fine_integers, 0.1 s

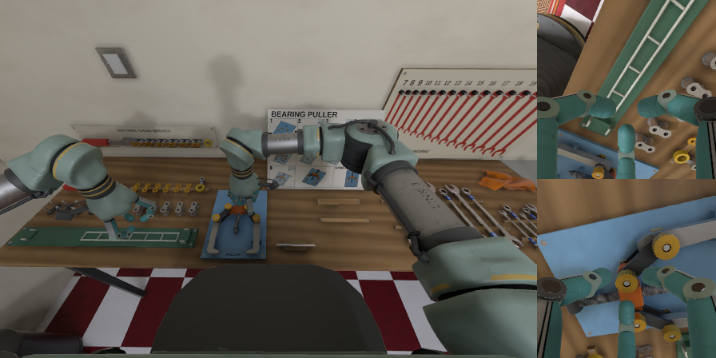R 476 74 61, 0 0 -100, -74 67 0, 37, tips 0 -26 146, 23 13 147, -23 13 146. L 379 378 100, 0 0 -100, 49 87 0, 24, tips 0 20 133, 17 -10 133, -17 -10 133. Base. Head 0 46. Camera 121 3 559, 69 0 -73, 0 -100 0
47567,7374,6129,12735,-28707,-18,3660,0,-2624,14649,2301,1314,14689,-2259,1319,14629,37938,37795,10048,-7950,-30391,-5,2425,0,2050,13270,1739,-977,13260,-1727,-995,13278,0,0,0,15,7986

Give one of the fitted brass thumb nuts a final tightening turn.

44460,5188,8143,15660,-27206,-9,3667,0,-2610,14647,2320,1257,14693,-2189,1393,14650,37924,37798,10051,-7948,-30390,-12,2400,0,2017,13264,1754,-976,13254,-1741,-993,13271,0,-9,-3,19,7987
